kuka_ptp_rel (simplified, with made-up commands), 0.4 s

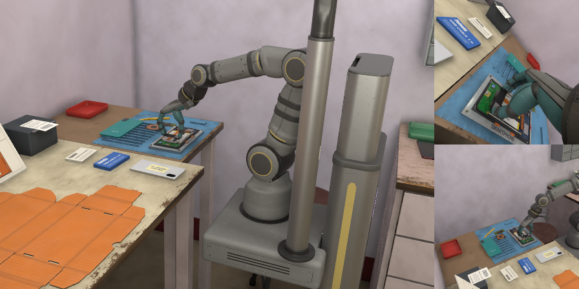R joints 13 -22 -5 133 9 33 -19, 389 -76 47, 0 -2 -100, 100 -9 0, 45, tips 13 10 104, 17 66 105, 3 68 105. Torso joints 340. Base. Camera -214 1134 581, 32 -86 -39, -93 -36 3

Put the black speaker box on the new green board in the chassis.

PTP_REL {A1 -1.98, A2 0.45, A3 -1.14, A4 1.18, A5 1.53, A6 -1.34, A7 -3.36}
GRIP(29.9)
